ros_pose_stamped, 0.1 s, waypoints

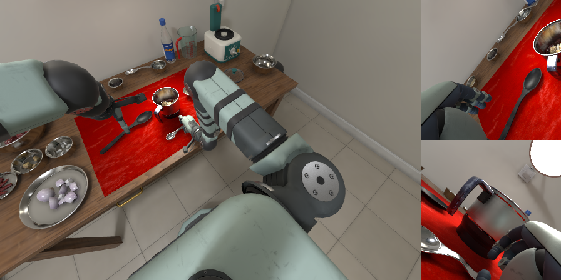R 547 -200 19, 62 11 -78, 78 -13 61, 9, tips 14 23 88, 15 53 91, 6 36 62, -9 34 55. L 503 0 260, 0 0 -100, -100 0 0, 81, tips 13 10 103, 18 -89 104, 3 -89 105, -11 -90 102. Camera 108 -40 642, 40 -30 -86, -60 -80 0
right_pose: {position: {x: 0.5473, y: -0.2000, z: 0.0186}, orientation: {x: 0.696, y: 0.636, z: 0.283, w: 0.178}}
right_gripper: {position: 0.0089}
right_thumb: {thumb_x: 0.0144, thumb_y: 0.0230, thumb_z: 0.0884}
right_index: {index_x: 0.0150, index_y: 0.0528, index_z: 0.0912}
right_middle: {middle_x: 0.0057, middle_y: 0.0363, middle_z: 0.0620}
right_ring: {ring_x: -0.0086, ring_y: 0.0340, ring_z: 0.0553}
left_pose: {position: {x: 0.5032, y: 0.0000, z: 0.2601}, orientation: {x: 0.707, y: -0.707, z: -0.001, w: 0.000}}
left_gripper: {position: 0.0806}
left_thumb: {thumb_x: 0.0126, thumb_y: 0.0103, thumb_z: 0.1033}
left_index: {index_x: 0.0177, index_y: -0.0890, index_z: 0.1043}
left_middle: {middle_x: 0.0034, middle_y: -0.0895, middle_z: 0.1053}
left_ring: {ring_x: -0.0106, ring_y: -0.0901, ring_z: 0.1021}

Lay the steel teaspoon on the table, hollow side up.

right_pose: {position: {x: 0.5450, y: -0.2001, z: 0.0149}, orientation: {x: 0.696, y: 0.637, z: 0.280, w: 0.176}}
right_gripper: {position: 0.0145}
right_thumb: {thumb_x: 0.0143, thumb_y: 0.0170, thumb_z: 0.0897}
right_index: {index_x: 0.0149, index_y: 0.0522, index_z: 0.0911}
right_middle: {middle_x: 0.0057, middle_y: 0.0364, middle_z: 0.0622}
right_ring: {ring_x: -0.0086, ring_y: 0.0340, ring_z: 0.0554}
left_pose: {position: {x: 0.5035, y: -0.0007, z: 0.2601}, orientation: {x: 0.707, y: -0.707, z: -0.001, w: 0.000}}
